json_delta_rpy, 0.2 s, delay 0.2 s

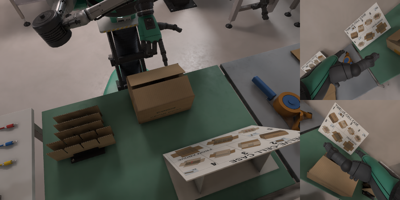R 429 44 256, 0 0 -100, 100 0 0, 39, tips 115 41 51, 27 144 97, 5 45 116, -11 46 115, -21 38 54. L 400 450 337, 0 0 -100, -100 0 0, 49, tips 109 -30 72, 27 -143 97, 5 -44 116, -11 -45 115, -14 -27 81. Base. Camera 965 -134 812, -50 15 -85, 30 95 -1

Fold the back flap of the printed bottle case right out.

{"left": {"grip": 0.40, "thumb": {"thumb_x": 0.8, "thumb_y": -3.2, "thumb_z": -6.1}, "little": {"little_x": 0.2, "little_y": -0.2, "little_z": -1.6}}}
